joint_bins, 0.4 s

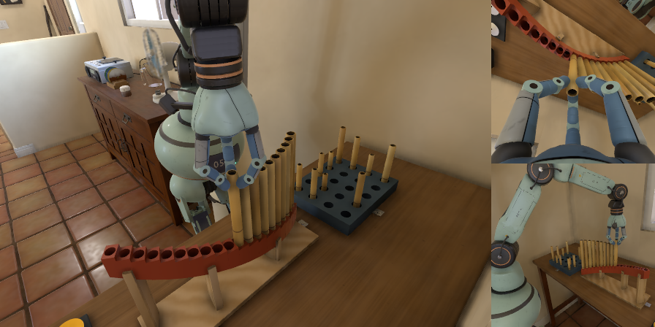R joints 26 24 85 4 65 -119, 479 -232 276, 1 0 -100, -1 100 0, 11, tips 0 -14 145, 11 7 145, -12 7 145. Torso joints 287. Base. Camera 780 -421 520, -69 50 -52, 62 79 -7

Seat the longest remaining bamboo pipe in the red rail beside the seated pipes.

128 128 132 128 123 127 0 128 128 128 128 128 128 128 128 128 128 128 128 128
